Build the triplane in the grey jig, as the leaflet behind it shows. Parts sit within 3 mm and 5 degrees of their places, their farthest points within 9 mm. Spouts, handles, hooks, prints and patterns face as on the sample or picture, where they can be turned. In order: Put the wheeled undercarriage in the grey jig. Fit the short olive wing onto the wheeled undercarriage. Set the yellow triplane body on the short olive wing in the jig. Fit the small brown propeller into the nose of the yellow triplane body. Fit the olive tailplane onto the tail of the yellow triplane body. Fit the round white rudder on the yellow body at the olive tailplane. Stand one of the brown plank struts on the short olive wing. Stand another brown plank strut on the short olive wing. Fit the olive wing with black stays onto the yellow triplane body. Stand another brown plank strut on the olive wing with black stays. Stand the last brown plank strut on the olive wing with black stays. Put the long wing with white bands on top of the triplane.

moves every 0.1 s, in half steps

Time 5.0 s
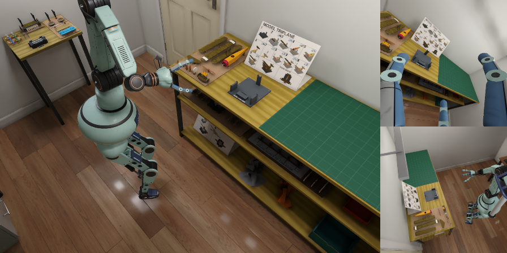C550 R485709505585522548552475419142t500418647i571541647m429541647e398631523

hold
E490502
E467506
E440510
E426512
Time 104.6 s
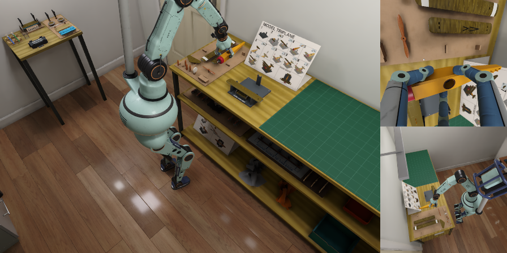C550 R545764619522593529595472517047t500469646i527514646m471516647e482644568

R513480401i495499499
R524488402500502500500
R532494404499502497500
R541500404
R544504406496500498500i494500499
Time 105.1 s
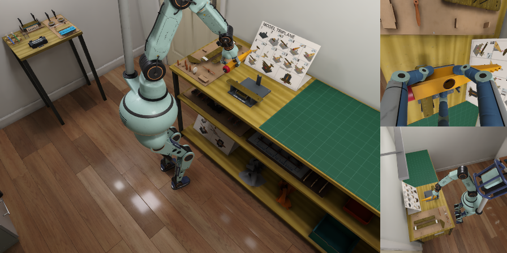C550 R552762595523593529594471516047t500469646i527514646m471516647e481641557

R549510410495502497500
R553518415495502497500
R555526420495502497500
R553532428495502497500
R542540445495502497500
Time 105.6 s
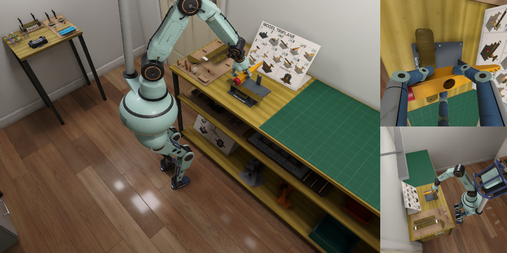C550 R566767572525593525594470516047t500469646i526514646m471516647e491645551

R530544464i494501498
R516538481496500498500
R506528492m508496497
R501516498
hold
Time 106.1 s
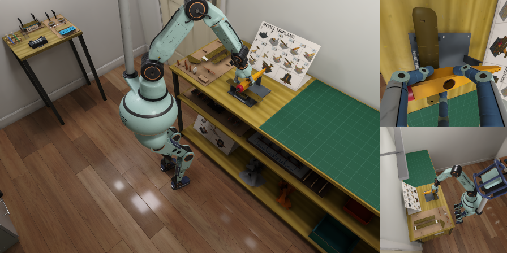C550 R570776567526594523594470516047t500469646i526514645m470516647e499651550

Ri495500499m508496498
hold
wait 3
R499502502498500499500
R499504502497500496500
R499506502
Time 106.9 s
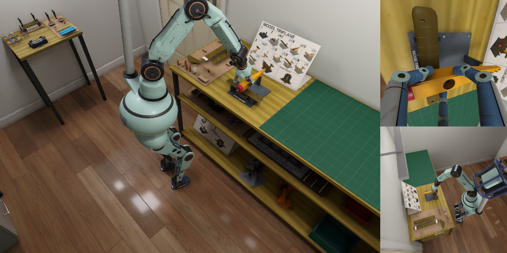C550 R570777567527594522593469517047t500469646i526514646m470516647e498651550

R499508502
R499510502m509496498
R499512502
R500512500
R500512500
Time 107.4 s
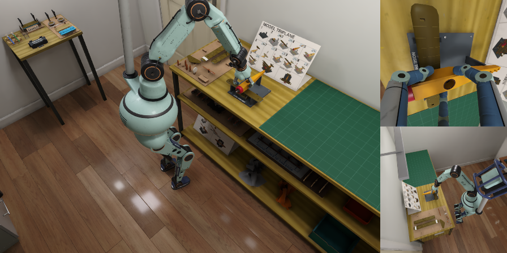C550 R570780567528594521593468517047t500470646i526515646m471516647e500652551

R500510500i494500499m508496498
hold
R500504500
hold
hold
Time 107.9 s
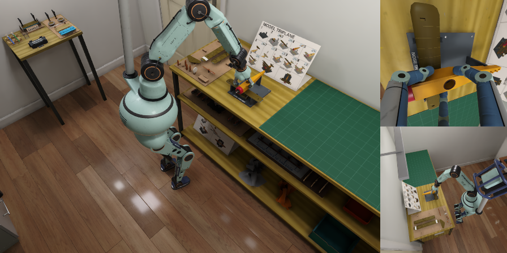C550 R570781567528594521593468517046t500470645i526515646m471517647e501652551

hold
hold
R500504500
R500506500
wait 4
Rt500501500i494501498m508495498
hold
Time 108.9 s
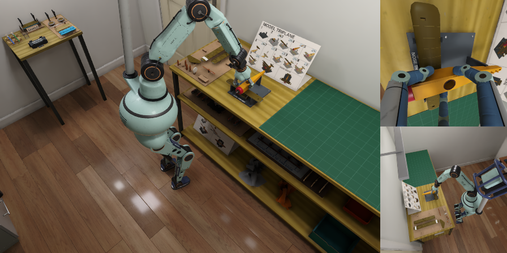C550 R570781567528594521593468517046t500470646i526514645m471517647e501653551

hold
Rt500501500i497501500m504497499
Rt500500499i500500501m501500500
Rt500498500i502501500m498501500
Rt500495500i504502500m497502500
Rt500492501i507505500m495503500
Rt500492501i507505501
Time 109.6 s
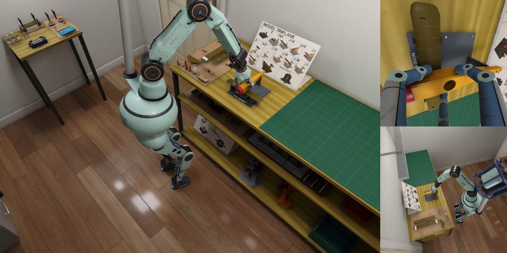C550 R570781567528594521593468517058t500463646i531518646m466519647e501653551

Rt500495501m498501500
hold
hold
hold
R500486500
R499470502t500505500i495497500m506497500
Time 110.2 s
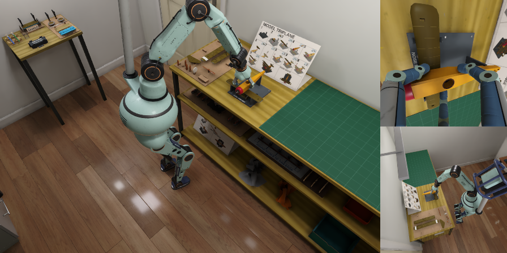C550 R570779567528594521593468517063t500460647i534520647m465520647e500652551

R495456504t500512500i490494500m511494500
R493448510500502500500t500512500i490494500m511494500
R478452525502508501500t500508500i493496500
R464462540503514504500t500508498i489494497m511494496
R450476558504518506500t500504500i496498500m504498500
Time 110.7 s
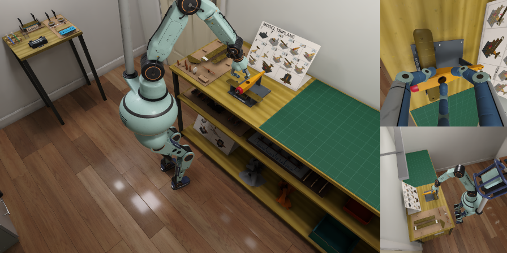C550 R564768574528594521595470509031t500476646i520512646m480511645e490645552

R440490568503520508500t500508497i490494496m511494496
R432500575502520510500t500517492i479488488m521488488
R429506576501520512500t500498501i502501501m497501501
R430512574502520514500
R431516573501520516500t500490505
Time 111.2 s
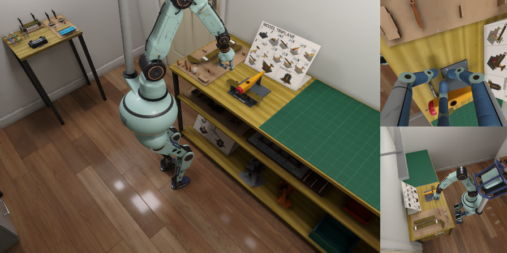C550 R545769594522596517597479491025t500478646i517510645m483510645e482642559

R430520574498520517500
R429522572495518518500
R429526572493518519500
R433532569491518518500
R435540565489516517500
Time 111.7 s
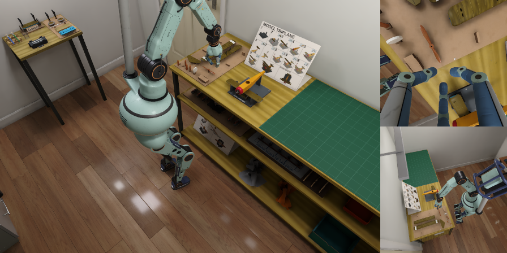C550 R525776613508599508597494476030t500476647i520511646m480511646e481645571

R441544557490514515500
R455550544492510512500
R469552529494506508500
R486544515495502504500
R495532504
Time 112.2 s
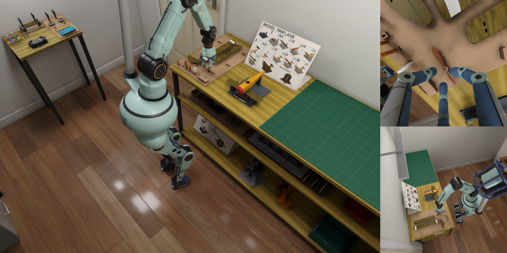C550 R516789622501600500595499470031t500476647i520511646m480511646e485654584

R500518500
hold
hold
hold
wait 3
R500512500
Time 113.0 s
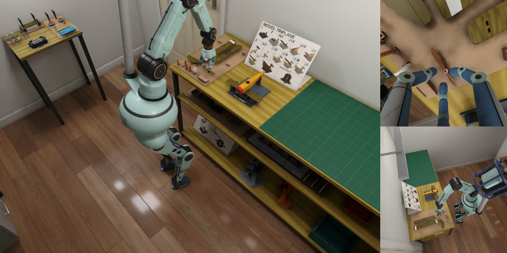C550 R516791622501600501595499470031t500476647i520511646m480511646e486655585

R500524500
R500524500
R500518500
R500512500
hold
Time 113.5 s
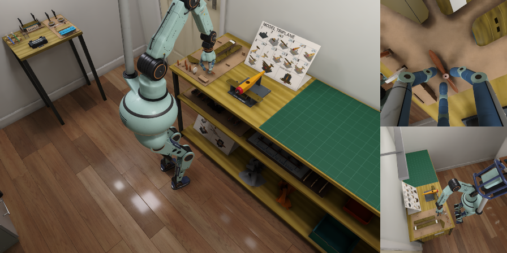C550 R516796622501600501595500470031t500476647i520511646m480511646e488658587

hold
Rt500506500i497498501m504498501
hold
Rt500506500i496498500m505498500
Rt500506500i495497500m506497500
Rt500506500i495497500m505497500
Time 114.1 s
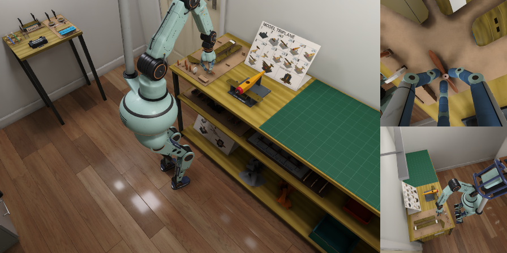C550 R516796622501600501595499470019t500484647i516509647m485509647e488658587

Rt500506500i495497500m505497500
Rt500506499i499500499m506497499
Rt500506499m506497499
Rt500506499m506497499
Rt500501500m506497500
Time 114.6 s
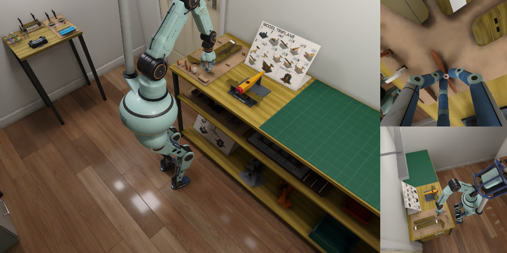C550 R516796622501600501595499470009t500491647i516510647m491505647e488658587

R500500500t500502499i497497499m503499499
Rt500505497i492495496m506497496
Rt500507496i490494495m507497494
Rt500506497m507497496
Rt500503498i494496497m505499497
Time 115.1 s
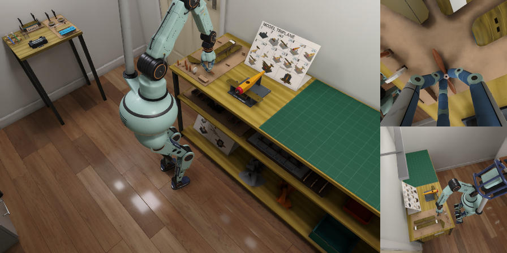C550 R516796622501600501595499470007t500492646i515509647m492503646e488658587

Rm505499498
hold
R500498500i493496497
R500486500
R501470498
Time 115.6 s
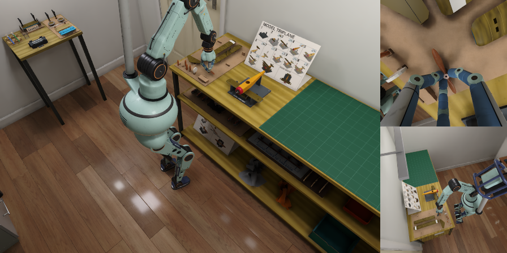C550 R516795622501600501595499470007t500492646i515509647m492504646e488657587

R503458486501500503500
R507452470501500507500
R514456447504498509500
R520462422508498511500
R523468408513498509500
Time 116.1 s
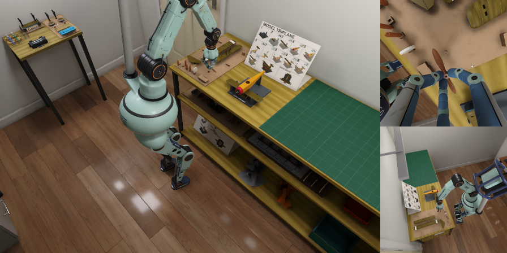C550 R519783611495600504596506471007t500492646i515509647m492504646e485649575

R524476405519498507500
R522486410521500502500
R519490415524500497500
R517494423525498495500
R516498430524498492500
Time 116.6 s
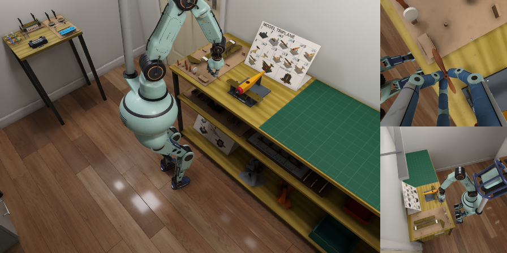C550 R525779587494597525596513474007t500492646i515509647m492504646e486644558

R514500433526500489500
R512500437525500486500
R512502437527500482500
R513504439528502481500
R515504440527502478500
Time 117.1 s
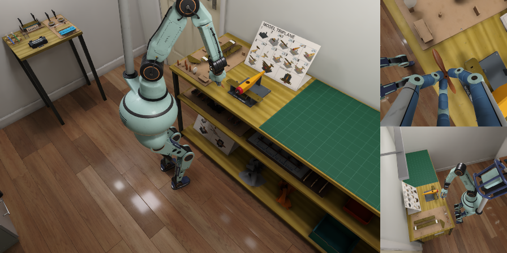C550 R529779570507587548597506475007t500492646i515509647m492504646e491644545

R514506442527502473500
R513506448526504471500
R511506452526504471500t500503499m506500497
R512506455525504470500
R514508455523506469500
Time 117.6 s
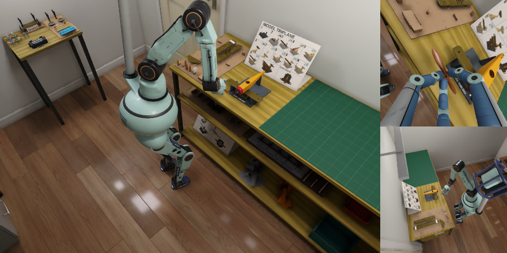C550 R533780556529568567595488471007t500492646i515509647m492504646e501653527

R513508457521508468500
R511510461519508467500
R510510467517508466500
R513510471517510466500
R514512473517510466500
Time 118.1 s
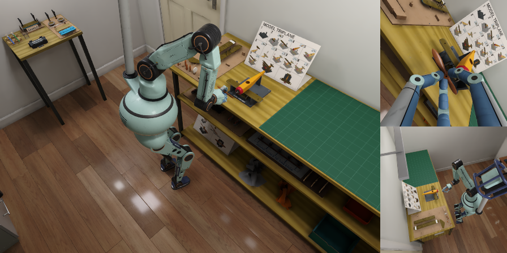C550 R537782546552543574585466460007t500492646i515509647m492504646e510669508

R513512475515510467500
R515512479513512466500m505500498
R516512486513512466500
R520512492513512466500
R523510498512512468500
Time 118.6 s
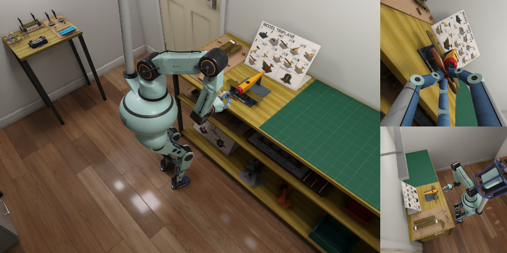C550 R542784541568514572567448447007t500492646i515509647m492504646e517690496

R528510507510512472500i492495496
R532508516507510479500i491495496m506499498
R529504522505506487500t501504498m507499497
R523502521t501503499m506499498
R512500511501502498500i493495496m505500498
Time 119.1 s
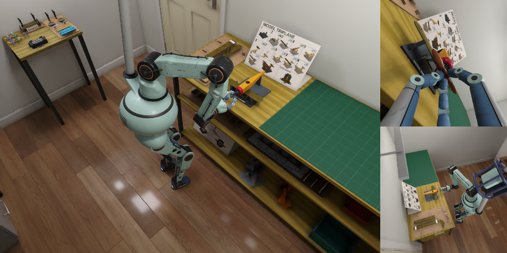C550 R550785545574497568553441440007t500492646i515509647m492504647e524703503

hold
R500500500
hold
hold
hold
hold
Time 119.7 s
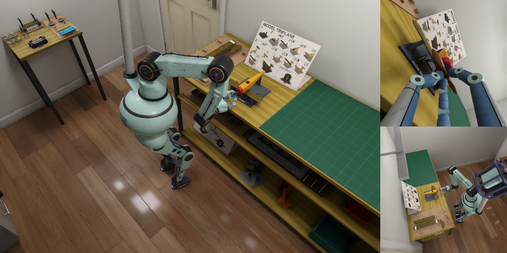C550 R550785545574497567553441439007t500492647i516509647m492504647e525703504

R502502501497498505500
R503502504495498509500
R503502504
R504502506
R507500508i492496497
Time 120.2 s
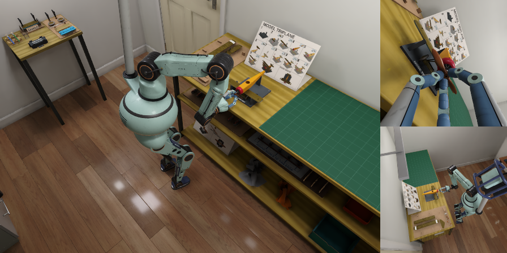C550 R551786546574501568556442441007t500492647i515509647m492504647e525700505

R509498509
R509498509
R510500507
R508502506
R507502508m506499497
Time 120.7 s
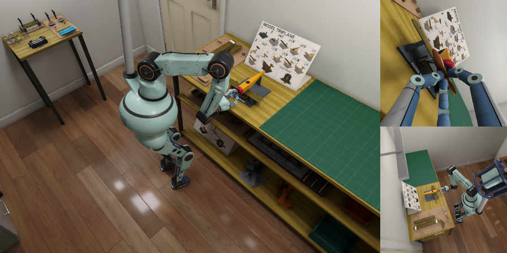C550 R553786548574501568556442441007t500492646i515509647m492504647e526700508

R507500508t501503498i491495496m507499497
R508500506t501504498i490495495
R508500506t501504498
R506500505
hold
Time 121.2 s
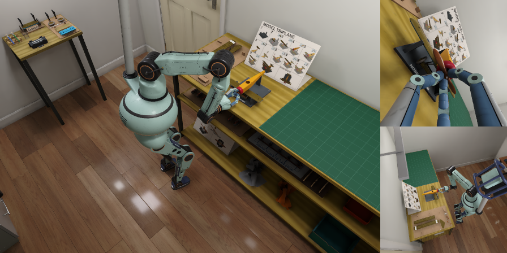C550 R555786550574501568556442441007t500493646i515510647m492504647e526700510

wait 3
R501500503497500501500
hold
R502502501500500500500
R502502501
Rt501502499i493496497m506499497
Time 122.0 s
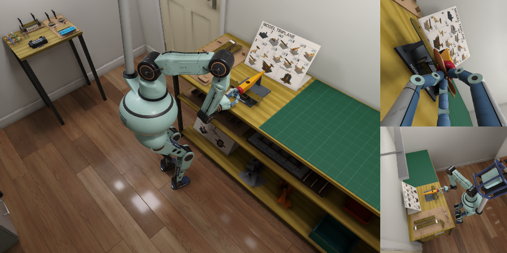C550 R555786550574501568556441441007t500493646i515510647m492504647e526700510

Rt500501500i497498499m502500499
Rt500499500i501500500m499501500
Rt500497500i503502500m497502500
Rt500495500i504503500m496503500
Rt500485500i511506500m487508500
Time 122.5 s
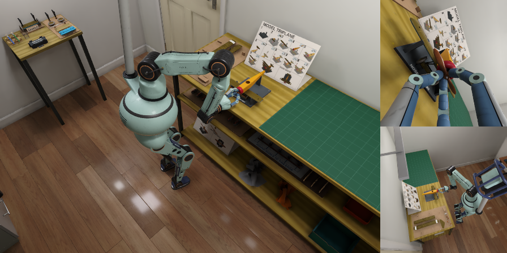C550 R555786550574502568556441441012t500489646i517511646m490505646e526700510

Rt500487500i513506500m487508500
Ri512506500m488507500
Ri503501500m497502500
Ri495497500m501500500
R500500500i492495500m503499500
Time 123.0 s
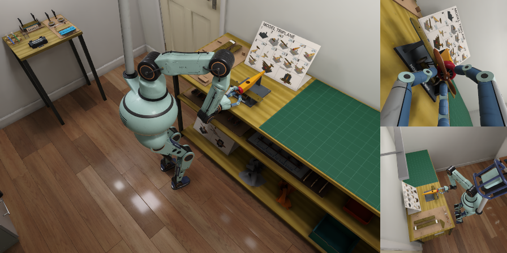C550 R555786550574502568556441441038t500477646i527516646m478513646e526700510

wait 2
Ri497498500
hold
Ri497498500
hold
Ri497498500
hold
R500500500t500493500i503501499m494503500
